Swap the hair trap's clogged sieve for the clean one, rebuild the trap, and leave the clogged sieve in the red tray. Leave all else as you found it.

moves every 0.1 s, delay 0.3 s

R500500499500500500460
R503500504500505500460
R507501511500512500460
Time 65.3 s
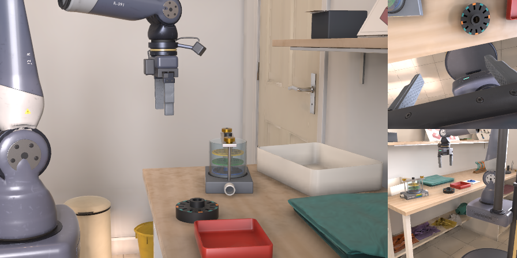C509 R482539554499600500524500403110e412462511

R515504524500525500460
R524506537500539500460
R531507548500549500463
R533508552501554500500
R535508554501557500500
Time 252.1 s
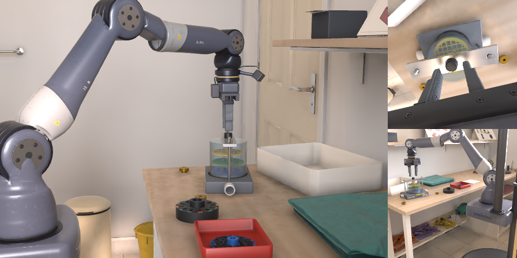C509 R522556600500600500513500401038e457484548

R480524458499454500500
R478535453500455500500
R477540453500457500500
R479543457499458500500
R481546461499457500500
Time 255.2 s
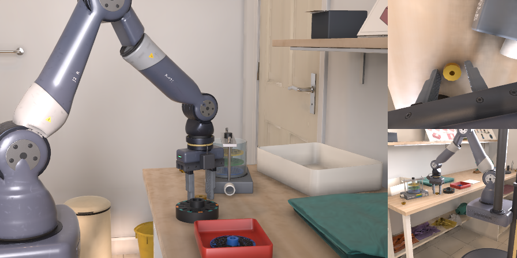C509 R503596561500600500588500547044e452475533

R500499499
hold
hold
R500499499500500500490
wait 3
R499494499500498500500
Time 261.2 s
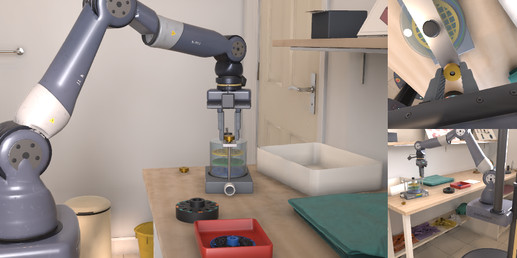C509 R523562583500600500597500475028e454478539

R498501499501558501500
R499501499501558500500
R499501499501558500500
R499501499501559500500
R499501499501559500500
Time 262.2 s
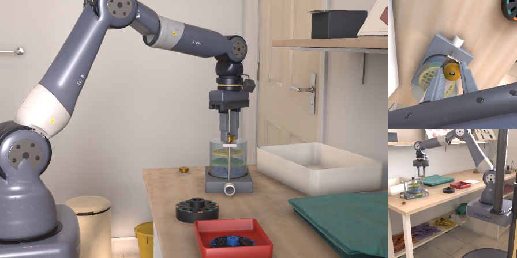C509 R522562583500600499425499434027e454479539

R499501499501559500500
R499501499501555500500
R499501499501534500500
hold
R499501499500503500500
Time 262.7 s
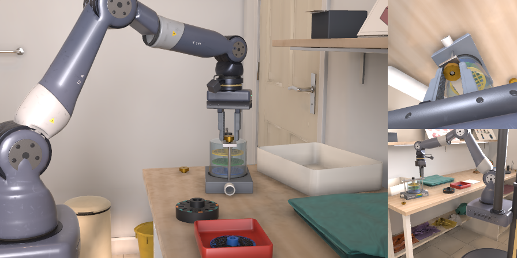C509 R522562583500600500407500536027e454479539

hold
hold
R499499499
hold
hold
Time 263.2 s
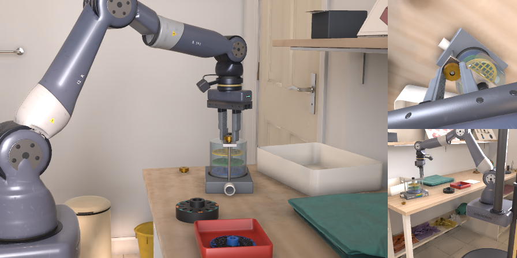C509 R522562583500600500422500562027e454479539

hold
R499500499500475500510
R499501499500450500500
R499500499500442500500
R500499499500441500500
R500499499500440500500
R499500499500440500500
R499500499500441499500
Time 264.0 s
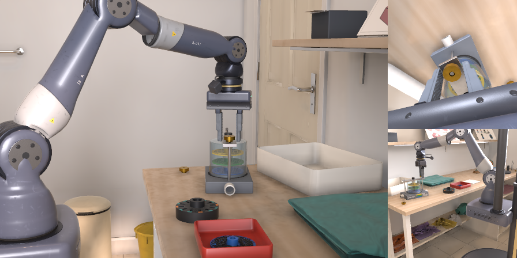C509 R522562583500600500400500509037e454479539

R499499499500441499500
R499499499499440500500
R500499499499440500500
R500499499500441500500
R499499499500441500500
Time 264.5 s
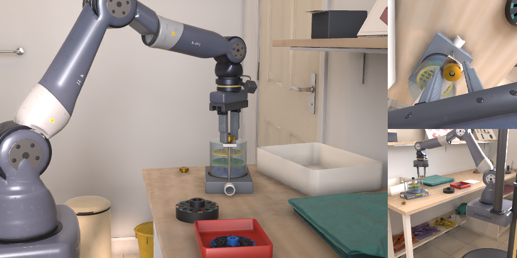C509 R522562583500600500448501415037e454478539

R499499499499441500500
R499499499499440500500
R500500499500441500500
R500500499500441500500
R499499499500441500500
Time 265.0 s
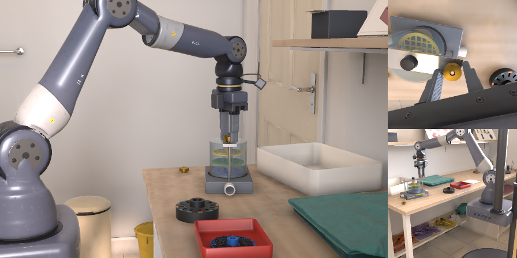C509 R522562583500600500554500416037e454479539

R499499499500440499500
R499499499500440499500
R499499499499441500500
R500499499499440500500
R500499499500448500485
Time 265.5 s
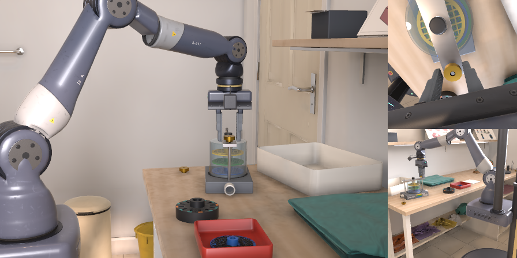C509 R522562583500600501599500510037e454478539

R499499499500490500500
R499499499500534500500
R499500499500555500500
R499500499501559500500
R499500499501560500492
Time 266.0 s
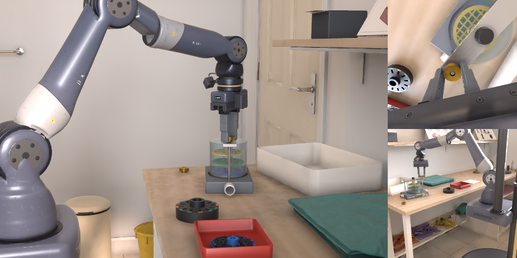C509 R522562583500600500562500579027e454479539

R499500499500560500500
R499500499500560500500
R499500499501559500500
R499500499501559500500
R499500499501559500500
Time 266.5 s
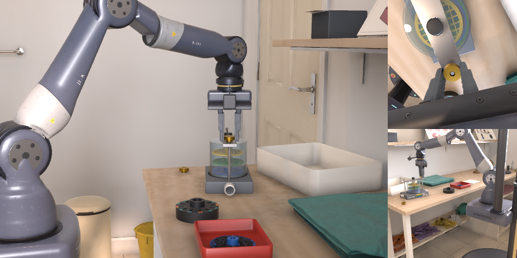C509 R522562583500600500599500483027e454479539

R499500499501560500500
R499500499501559500500
R499500499501560500500
R499500499501559500500
R499500499501559500500
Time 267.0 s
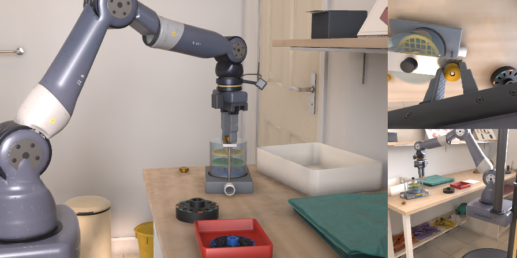C509 R523562583500600500529500404027e454479539

R499500499501560499500
R499500499501559499500
R499500499501560499500
R499500499501559499500
R499500499501559499500
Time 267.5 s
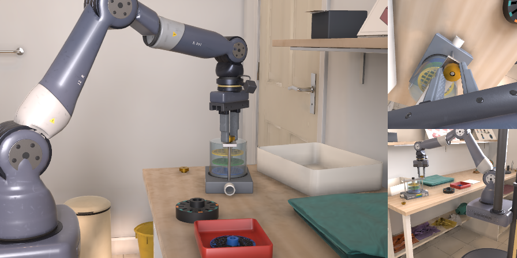C509 R522563583500600499427499431027e455479539

R499500499501559499500
R499499499501555499500
R499499499501536500500
hold
R499499499500502500500
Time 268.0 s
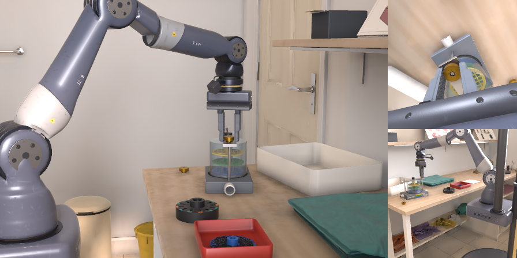C509 R522563583500600500406500534027e454479539

hold
hold
R499499499500475500510
R499499499500450500500
R499499499500442500500
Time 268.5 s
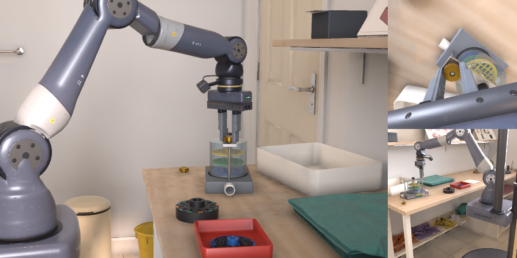C509 R522563583500600500422500562027e454479539

R500499499500440500500
R500500499500441500500
R500500499500442500500
R499499499500441500500
R499499499500441499500
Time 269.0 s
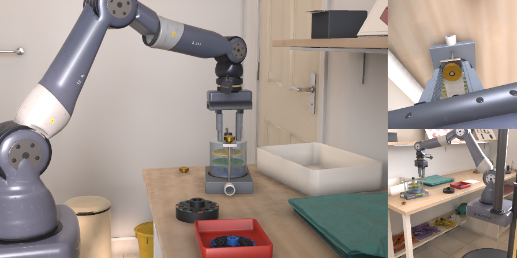C509 R522563583500600500403500476037e454479539

R499499499500440499500
R499499499499439500500
R500499499499440500500
R500499499500441500500
R499499499500441500500
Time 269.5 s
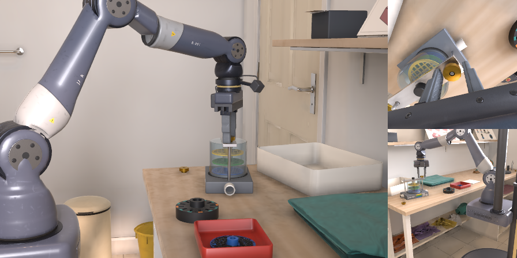C509 R522563583500600500479500402037e454478539

R499499499499440500500
R499500499499441500500
R500500499500442500500
R500499499500441500500
R499499499500441499500
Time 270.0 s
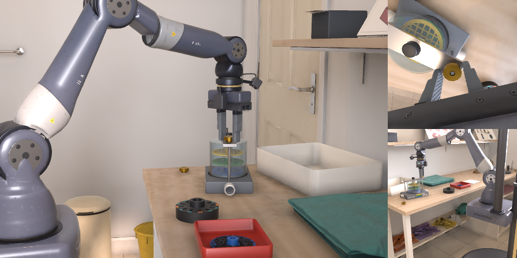C509 R522563583500600500578500438037e454479539

R499499499500440499500
R499499499499440500500
R500499499499441500500
R500499499500450500485
R499499499500490500500
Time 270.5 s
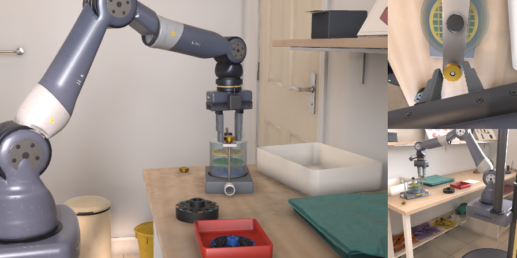C509 R522563583500600501590500543037e454478539

R499500499500534500500
R499500499500556500500
R499500499501560500500
R499500499501560500492
R499500499500559500500
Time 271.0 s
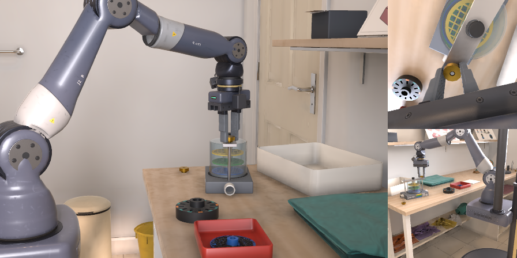C509 R522563583500600500581500558028e454479539

R499500499500559500500
R499500499501559500500
R499500499501559500500
R499500499501559500500
R499500499501559500500
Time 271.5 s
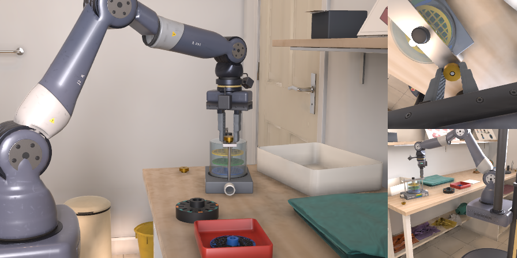C509 R522563583500600500588500452027e454479539

R499500499501559500500
R499500499501559500500
R499500499501560500500
R499500499501560500500
R499500499501560499500
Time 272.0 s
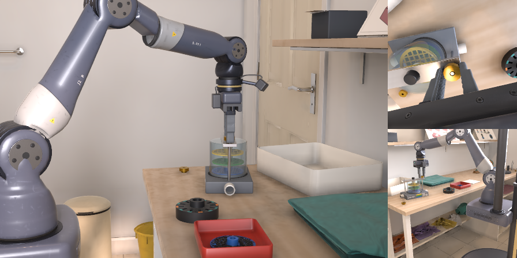C509 R522563583500600500496500400027e454479539

R499500499501560499500
R499500499501559499500
R499500499501559499500
R499500499501558499500
R499500499501559499500
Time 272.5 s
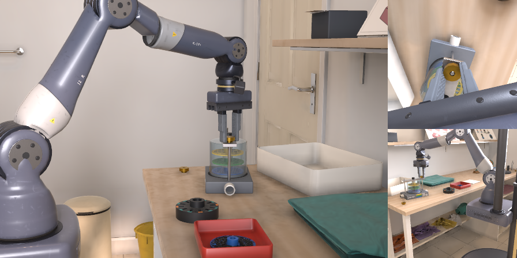C509 R522563583500600499408499460027e455479539

R499500499501555499500
R499499499501536500500
R499499499501513500500
hold
hold
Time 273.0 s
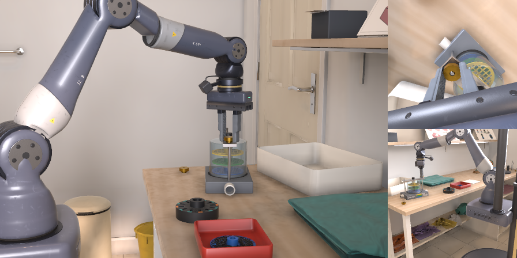C509 R522563583500600500419500558027e455479539

R499499499500475500510
R499499499500450500500
R500499499500440500500
R500499499500441500500
R499500499500440500500
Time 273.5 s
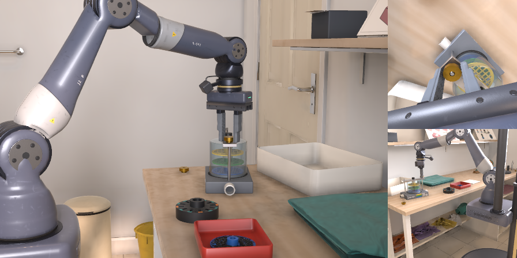C509 R522563583500600500409500541036e454479539

R499499499500441500500
R500499499500441500500
R500499499500441500500
R499500499500440500500
R499499499500441500500
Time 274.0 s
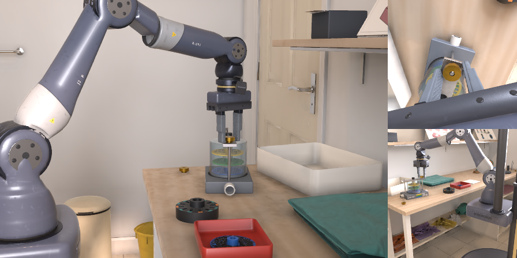C509 R522563583500600500423500437037e454479539

R499499499500441499500
R500499499500440499500
R499499499499440500500
R499499499499440500500
R499499499499440500500
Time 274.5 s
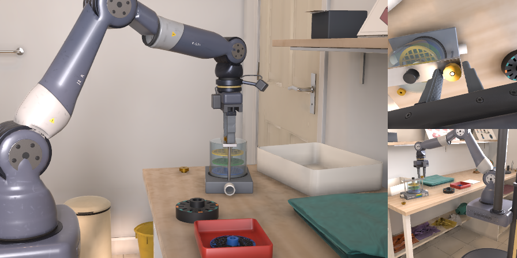C509 R522563583500600501522501402037e454479539

R500499499500441500500
R500500499500441500500
R499500499500441499500
R499499499499440499500
R499499499499440500500
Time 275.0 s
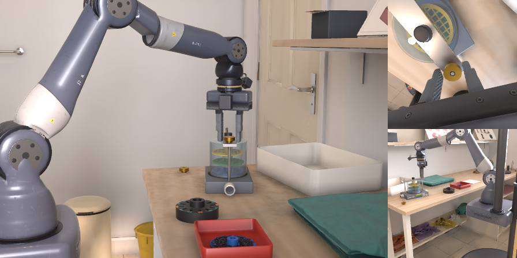C509 R523563583500600500597500477037e454479539

R500499499499441500500
R500499499500449500485
R499499499500490500500
R499500499501534500500
R499500499501555500500
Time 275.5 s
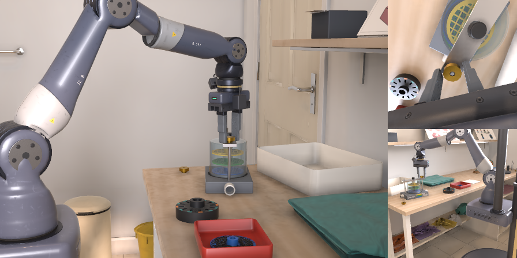C509 R523563583500600500565500576037e454479539

R499500499501560500500
R499500499500559500492
R499500499500559500500
R499500499501560500500
R499500499501559500500
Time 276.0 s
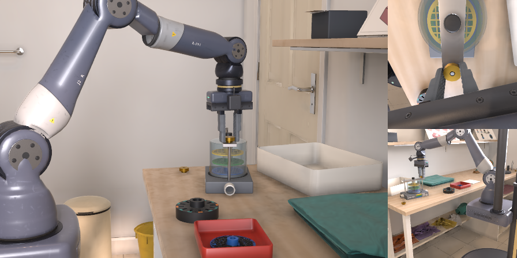C509 R522563583500600500599500517027e454479539

R499500499501560500500
R499500499501559500500
R499500499501559500500
R499500499501559500500
R499500499501559500500
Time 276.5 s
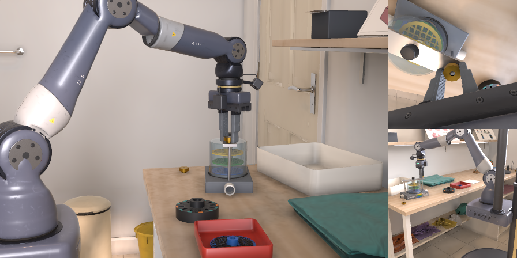C509 R522563583500600500558500419027e454479539

R499500499502559500500
R499500499502559499500
R499500499501560499500
R499500499501559500500
R499500499501559500500
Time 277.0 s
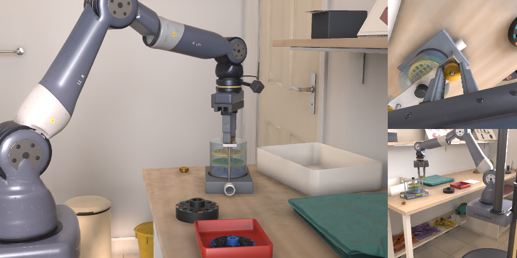C509 R522563583500600500454500411027e455479539

R499500499501559500500
R499500499501560499500
R499499499501559499500
R499499499501554499500
R499499499501535500500
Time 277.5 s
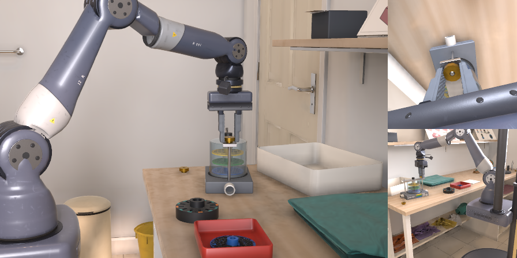C509 R522563583500600499400500503027e455479539

R499499499501513500500
hold
hold
R499499499500475500510
R499499499500450500500
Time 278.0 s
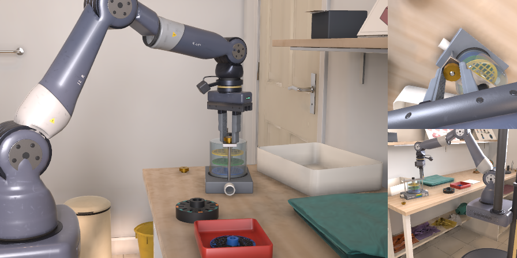C509 R522563583500600500421500562027e455479539

R500499499500441500500
R500499499500440500500
R500499499500440500500
R499499499500441500500
R499499499500440500500
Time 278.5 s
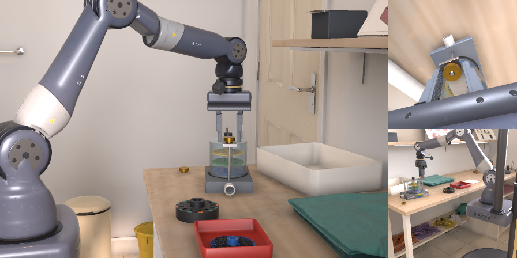C509 R522563583500600500400500497037e455479539

R499500499500440500500
R500500499500441500500
R500499499500441500500
R499499499500440500500
R499499499500441499500
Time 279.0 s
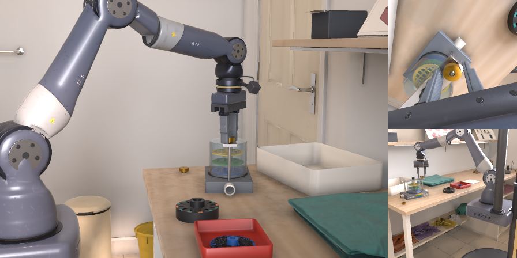C509 R522563583500600500459500409037e454479539

R499499499499440499500
R499499499499440500500
R500499499499440500500
R500499499500441500500
R499499499500441500500
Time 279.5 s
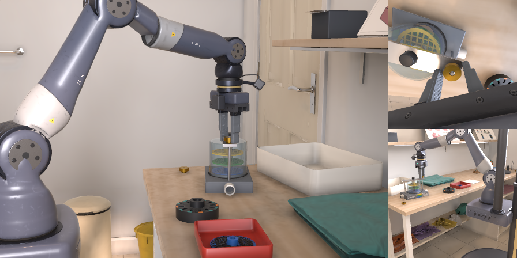C509 R522563583500600500564500423037e454478539

R499500499499440500500
R499500499499441499500
R500499499500449499485
R500499499500489500500
R500499499501534500500
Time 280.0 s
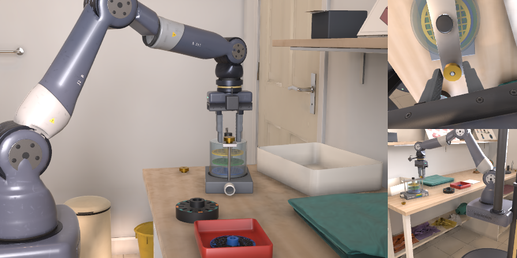C509 R522563583500600500597500523037e455479539

R499499499501556500500
R499499499501560500500
R499499499501560500500
R499499499501560501490
R499499499501560501500
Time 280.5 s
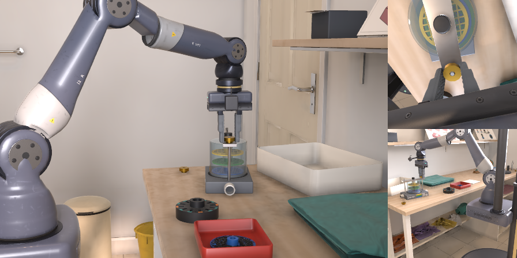C509 R522563583500600500600500497029e454479539

R499499499501560500500
R500499499501560500500
R500499499501560500500
R500499499501559500500
R500499499502559500500
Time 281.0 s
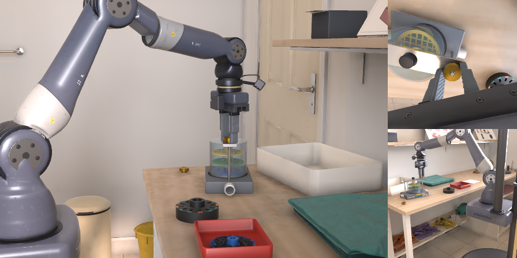C509 R522563583501600500540500408029e454479539

R500499499502559500500
R500499499502559500500
R500499499501560500500
R500499499501559499500
R499499499501560499500
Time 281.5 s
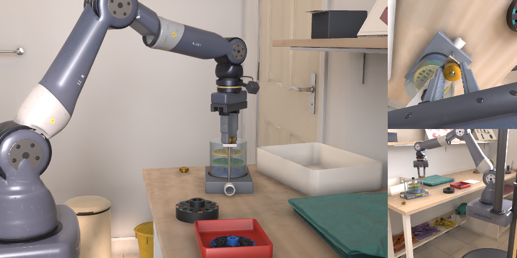C509 R522563583500600500436499423029e455479539

R499499499501560499500
R499499499501561499500
R499499499501556500500
R499499499500535500500
R499499499500512500500
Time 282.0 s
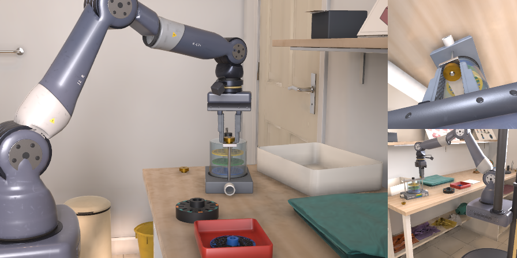C509 R522563583500600500403500524029e455479539

hold
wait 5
R499499499500500500515
hold
hold
hold
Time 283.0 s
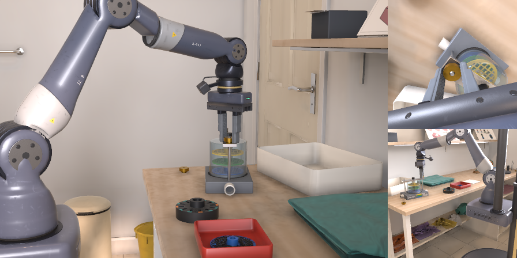C509 R523563583500600500421500562029e455479539

hold
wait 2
R499492498
R499482499500497500500
R498468501500481499500
R497459503500463499500
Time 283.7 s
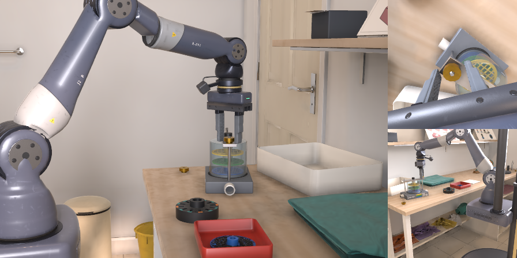C509 R522563583500600500421500562044e454479539

R493460508500451500500
R490470514499447500506
R486484522499445500500
R483498527499445500500
R479515534500445500500
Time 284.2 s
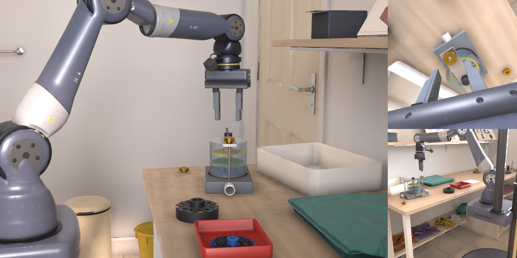C509 R521547585500600500402500519044e451476538

R476526539500446500500
R475534542500447500500
R475536543500448500500
R474536542500448500500
R474536542500448500500
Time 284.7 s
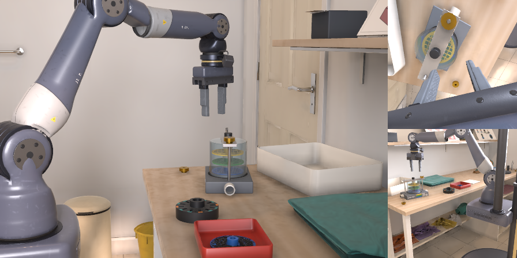C509 R511549601500600500433500426050e449478545

R475536542500448500500
R476538541500449500500
R480540532500451500500
R485541522500454500500
R493532511501466500500
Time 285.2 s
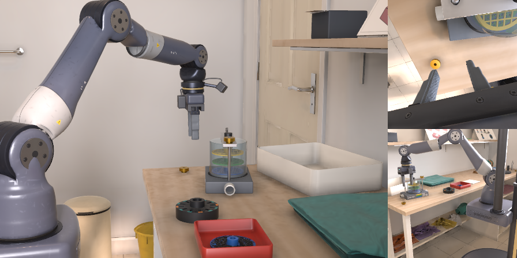C509 R498570625500600500526500403050e448487561

R497521504501479500500
R499508500500490500500
R499502499
hold
hold
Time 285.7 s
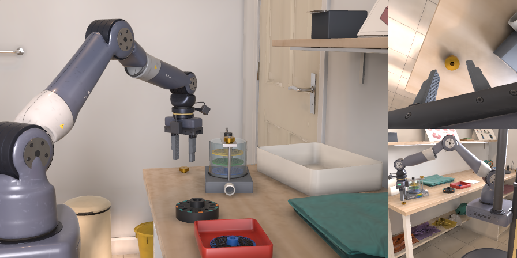C509 R492588636500600500582500443050e449497570

hold
hold
R500499498
hold
R500499499
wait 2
R500506499501500500494
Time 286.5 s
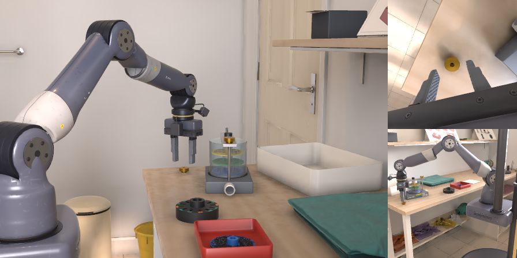C509 R492589636500600500584500446050e449497571

R500513499
R500516499
R500513500
R499508499
R499502499
hold
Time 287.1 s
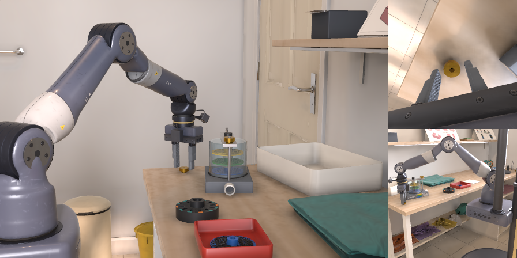C509 R492595636500600500584500446044e450499572

hold
R500499499500500500478
hold
hold
hold
hold
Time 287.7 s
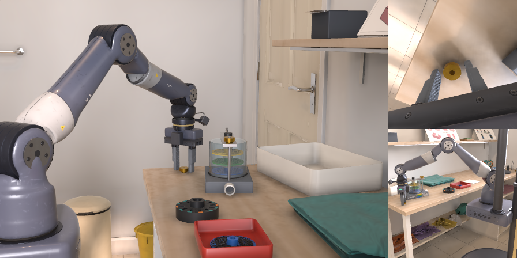C509 R492596636500600500584500446039e450499572

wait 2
R499492499500495499490
R500482499500487499500
R501469498500472500500
R505460496499457500500
R511457493499448500500
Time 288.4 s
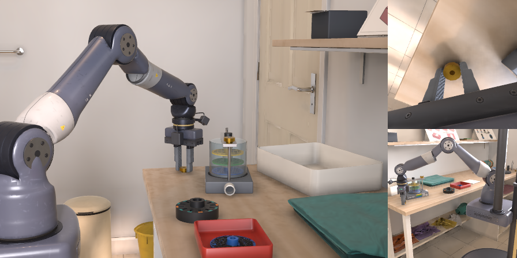C509 R492595636500600500585500448029e450499572

R518458489499443500500
R526461484499442500500
R531464481499442499500
R534465480500441499500
R535467480500441500500
